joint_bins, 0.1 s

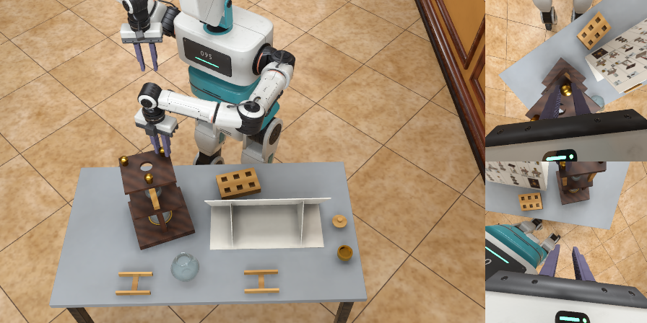R joints 145 39 -99 113 -41 98 40, 290 -140 506, 0 0 -100, 56 -83 0, 32. L joints 100 16 -83 83 -82 100 -101, 474 39 355, 0 0 -100, -18 98 0, 27. Torso joints 397. Base. Camera 1207 873 1655, -51 -35 -79, -55 84 -2

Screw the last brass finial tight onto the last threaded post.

128 128 128 128 128 128 128 64 128 129 128 129 128 128 126 0 128 128 128 128
